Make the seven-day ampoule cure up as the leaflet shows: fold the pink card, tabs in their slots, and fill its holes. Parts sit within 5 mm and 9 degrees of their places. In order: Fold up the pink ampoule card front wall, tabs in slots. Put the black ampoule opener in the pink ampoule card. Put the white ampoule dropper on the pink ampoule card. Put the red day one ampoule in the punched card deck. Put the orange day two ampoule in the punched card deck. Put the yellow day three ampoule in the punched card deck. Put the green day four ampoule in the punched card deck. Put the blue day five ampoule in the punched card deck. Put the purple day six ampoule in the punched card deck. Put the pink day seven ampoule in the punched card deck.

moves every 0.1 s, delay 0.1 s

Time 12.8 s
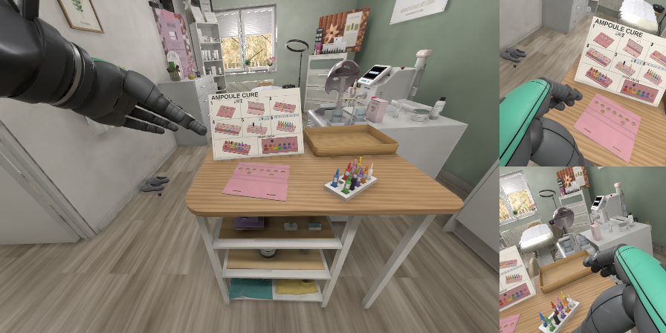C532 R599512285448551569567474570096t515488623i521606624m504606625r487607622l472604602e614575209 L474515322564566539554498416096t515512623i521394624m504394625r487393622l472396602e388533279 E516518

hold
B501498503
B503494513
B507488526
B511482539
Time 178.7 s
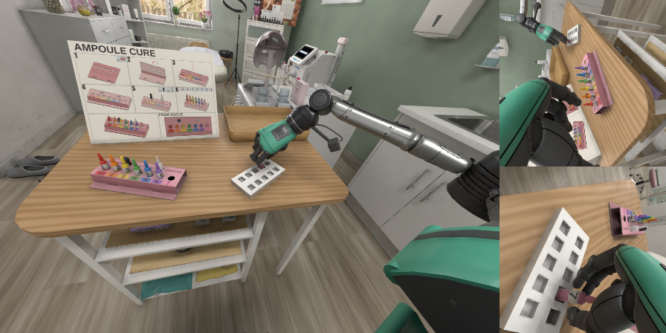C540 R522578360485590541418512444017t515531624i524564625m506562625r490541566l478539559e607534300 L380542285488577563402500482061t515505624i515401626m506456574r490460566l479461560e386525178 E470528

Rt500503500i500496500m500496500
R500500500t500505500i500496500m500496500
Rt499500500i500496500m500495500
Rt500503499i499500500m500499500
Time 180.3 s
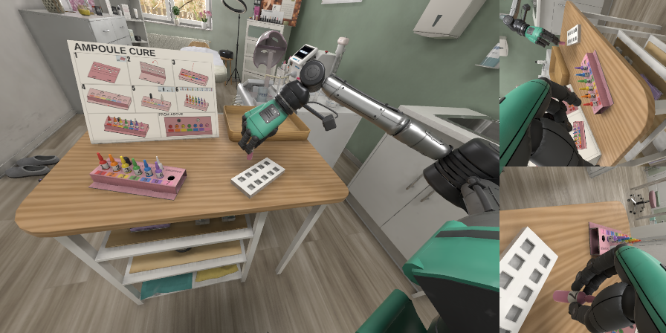C540 R506565353479591537428511431009t516535624i523561626m506558625r490541558l479539553e596535310 L380542285488577563402500482061t515505624i515401626m506456574r490460566l479461560e386525178 E470528

R451499480499485500500
R451499480499485500500
R451499480498485500500r500501499l500501499
R451500481498485500500e454501517
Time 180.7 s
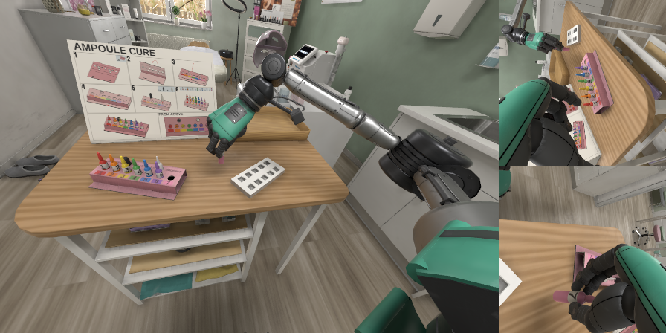C540 R485565345472592529444510417009t516535624i523561626m506558625r490542556l479540552e579538319 L380542285488577563402500482061t515505624i515401626m506456574r490460566l479461560e386525178 E470528

R451499481499485500500e453499514
R452499481499485500500e452498511
R456501482499487500500
R470507488499491500500
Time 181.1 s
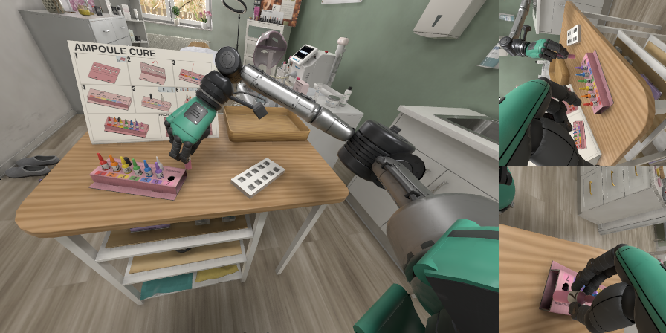C540 R465565337468592521463508407009t516535624i523561626m506558625r490542556l478541551e560537324 L380542285488577563402500482061t515505624i515401626m506456574r490460566l479461560e386525178 E470528

R485513494i500496498r500501500l500501500
R496511499t500508497
R500504500500500501500
Rt500509497i499495498m500495498
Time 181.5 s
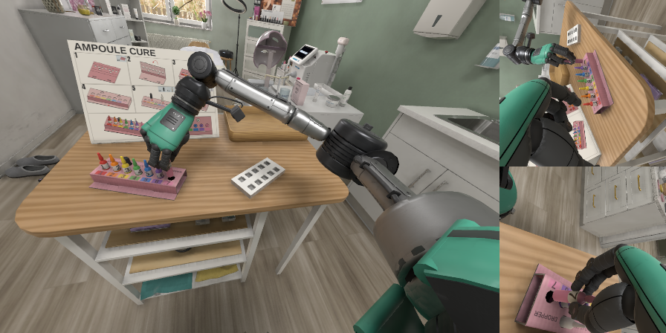C540 R459569334467592518469507405009t515535624i524561625m506558625r490543556l478542551e556539324 L380542285488577563402500482061t515505624i515401626m506456574r490460566l479461560e386525178 E470528

Ri499495499
hold
R500502501t501509498
R500503502t501507499m500496499
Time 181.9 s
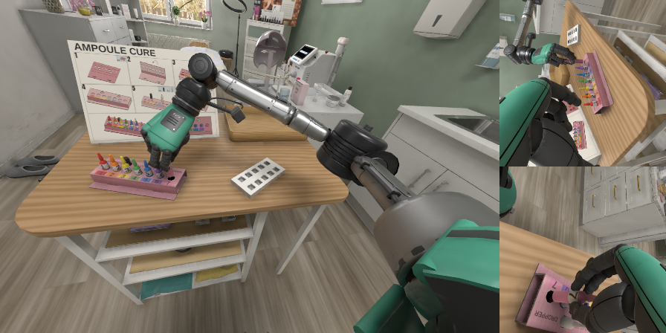C540 R459569335466592518469507405009t515535624i524560625m506558625r490543556l478542551e556539324 L380542285488577563402500482061t515505624i515401626m506456574r490460566l479461560e386525178 E470528

R500505501i499496499
R500505500t501507498
R500505500
R500504500
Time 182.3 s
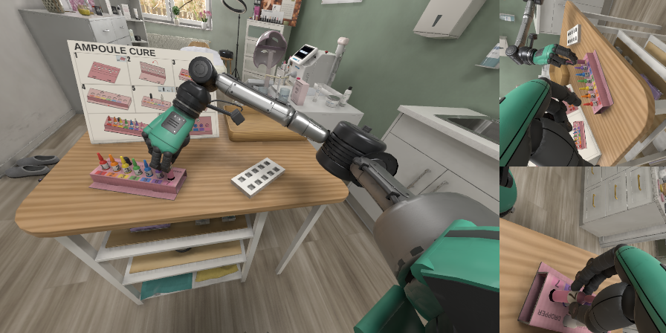C540 R459571335466592518469507405009t515535625i524560625m506558626r490543556l478542551e556540324 L380542285488577563402500482061t515505624i515401626m506456574r490460566l479461560e386525178 E470528

R500505500
R500506499
R500508500
R500510500
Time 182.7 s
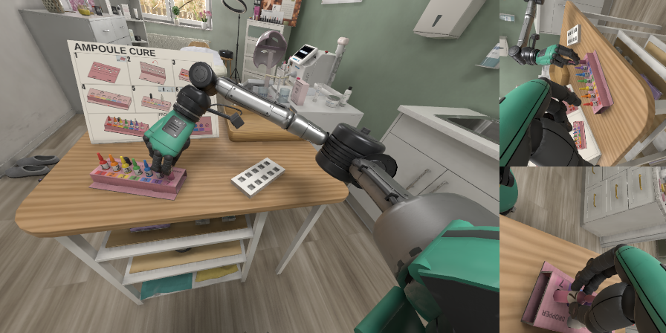C540 R459573335466592518469507405009t515535624i524560625m506558625r490543556l478542551e556541324 L380542285488577563402500482061t515505624i515401626m506456574r490460566l479461560e386525178 E470528

R501511500
R501511500
R501508500500500501500
R500505500
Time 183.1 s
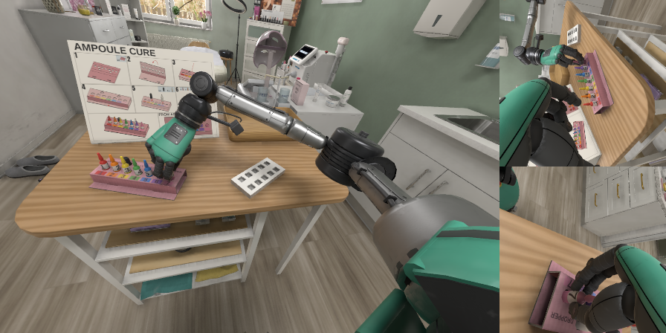C540 R459578335466592518469507405009t515535624i524560625m506558625r490543556l478542551e557544323 L380542285488577563402500482061t515505624i515401626m506456574r490460566l479461560e386525178 E470528

hold
hold
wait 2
Rt501505499i499497499m500497499
Rt500502500i500499500m500499500
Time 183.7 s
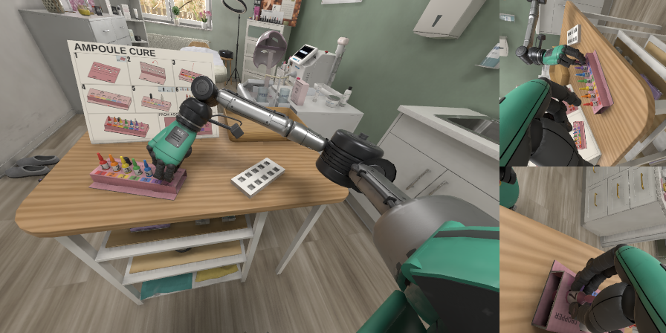C540 R459579335465592518469507405009t515535624i524560625m506557626r490543556l478542551e557544323 L380542285488577563402500482061t515505624i515401626m506456574r490460566l479461560e386525178 E470528

Rt500499500i500501500m500501500
Ri500502500m500502500
Rt500499500i500503500m500502500
Rt500498500i500503500m500503500
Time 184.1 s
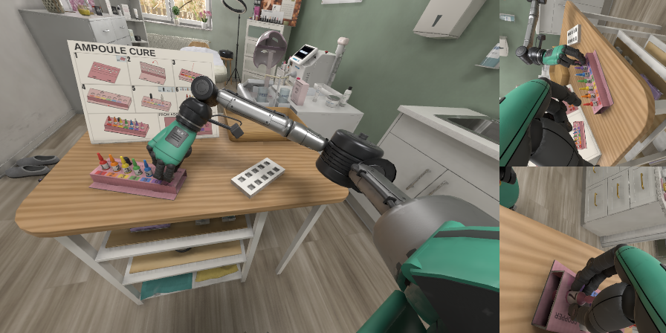C540 R459579335465592518469507405012t515533625i524561625m507559626r490543556l478542551e557544323 L380542285488577563402500482061t515505624i515401626m506456574r490460566l479461560e386525178 E470528

Rt500494500i500507501m500507500r500499501l500499501
Ri500508501r500500503
Ri500508501r500499504l500499504
Ri500507500r500497505l501498506
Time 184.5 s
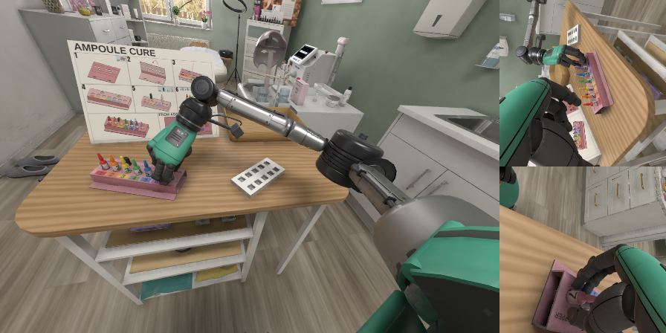C540 R459579335465592518469507405024t515527625i523566625m507566626r490543559l478541552e557544323 L380542285488577563402500482061t515505624i515401626m506456574r490460566l479461560e386525178 E470528

R500499500r500498506
R500492499l500500503
R500483499r500500503l500500502e499490501
R500476500i500497500r500500502
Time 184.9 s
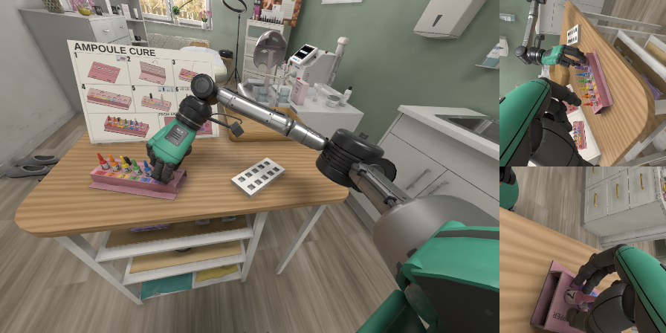C540 R459576335465592518469507405027t515527625i523572625m507566626r490540565l478540558e557543323 L380542285488577563402500482061t515505624i515401626m506456574r490460566l479461560e386525178 E470528

R501472501i500495500
R504469502l501500501
R508466505500502500500
R514470510499507500500
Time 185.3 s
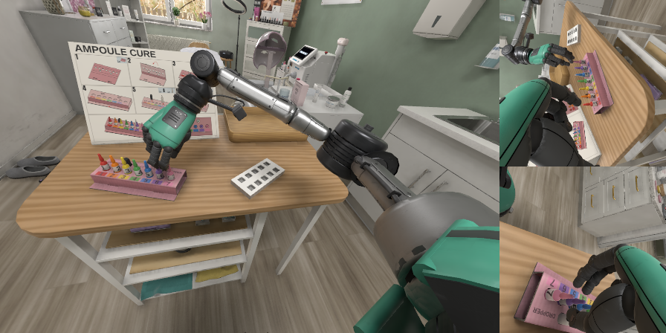C540 R460564336465592518468507406024t515527625i523567625m507566626r490540566l479539559e556538324 L379543286488577563402500482061t515505624i515401626m506456574r490460566l479461560e386525178 E470528

R518477512499512500500
R518486513498515501500
R517493513498517501500e524495497
R516498512498517500500
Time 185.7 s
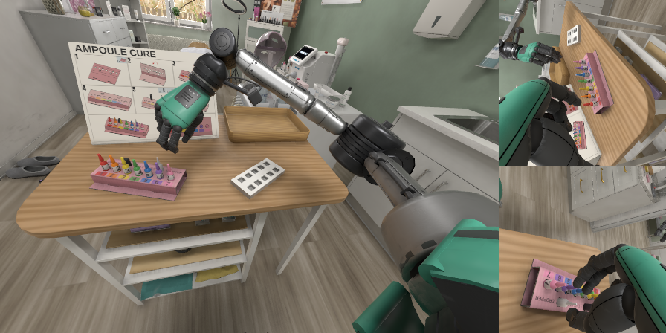C540 R467557342469592523450504414024t515527625i523567625m507566626r490540566l479539559e564536323 L379542286488577563402500482061t515505624i515401626m506456574r490460566l479461560e386525178 E470528

R515499511499517500500
R515500511499517500500
R515500511498518501500
R515499511498517501500
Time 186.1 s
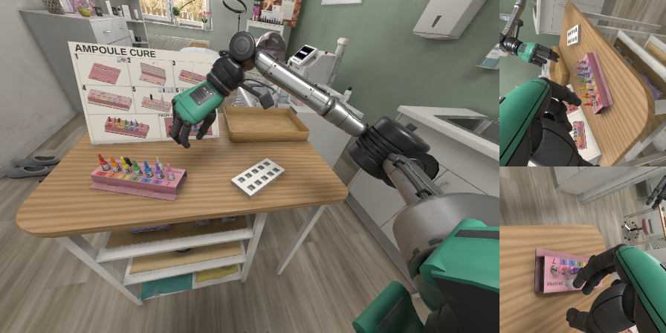C540 R474557347475593528430503429024t515527625i523567625m507566626r490540566l479539559e573535321 L379542285488577563402500482061t515505624i515401626m506456574r490460566l479461560e386525178 E470528

R515499512498517500500
R515499512499517500500
R515500512499517500500
R515500511499517501500
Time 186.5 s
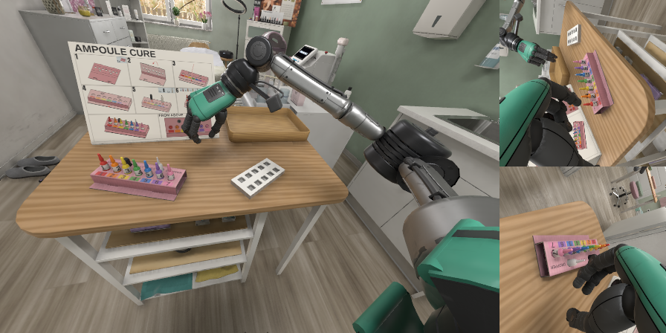C540 R480557352482593531415501448024t515527625i523567625m507566626r490540566l479539559e580535319 L379542285488577563402500482061t515505624i515401626m506456574r490460566l479461560e386525178 E470528

R514500510498516501500
R511500509499513500500
R508500507499510500500
hold
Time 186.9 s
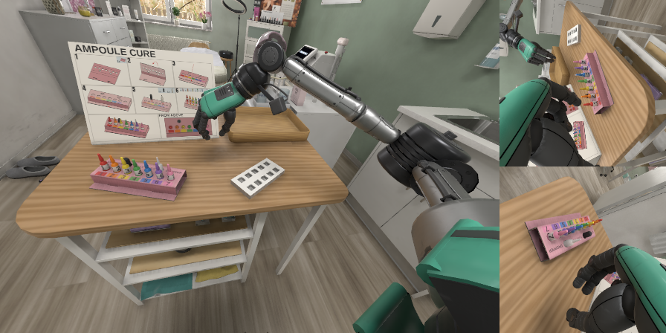C540 R485557356488594532406500465024t515527625i523567625m507566626r490540566l479539559e585534317 L379542285488577563402500482061t515505624i515401626m506456574r490460566l479461560e386525178 E470528

hold
hold
R500499500
hold
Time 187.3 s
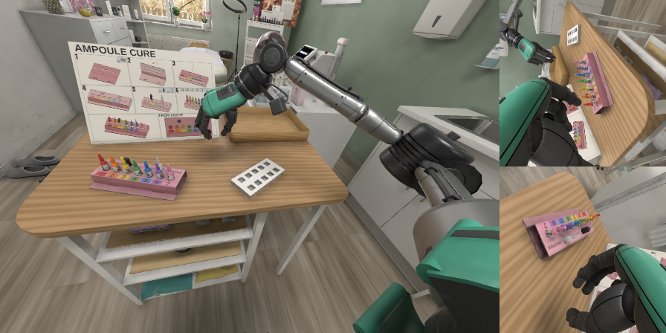C540 R485557356488594532406500466024t515527625i523567625m507566626r490540566l479539559e585534317 L379542285488577563402500482061t515505624i515401626m506456574r490460566l479461560e386525178 E470528

hold
hold
hold
hold
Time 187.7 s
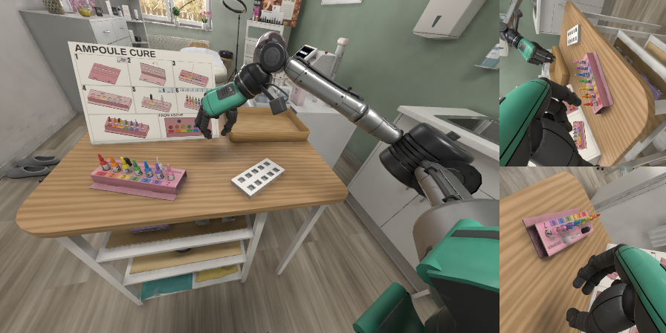C540 R485557356488594532406500466024t515527625i523567625m507566626r490540566l479539559e585534317 L379542285488577563402500482061t515505624i515401626m506456574r490460566l479461560e386525178 E470528

done
